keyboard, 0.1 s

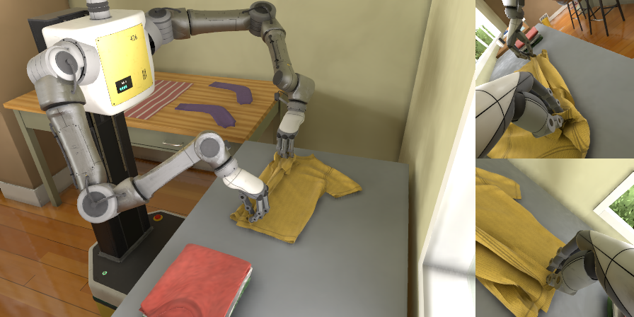R 8 661 780, 0 100 0, 93 0 -38, 0, tips 18 45 133, 25 60 136, 7 59 135, -11 53 132. L 130 661 1094, 0 100 0, 43 0 90, 0, tips 18 -45 133, 25 -60 135, 7 -60 135, -11 -55 132. Base. Camera 700, -3 53 85, 100 5 0

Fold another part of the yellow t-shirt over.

R> a1 r6 L> r6 w1
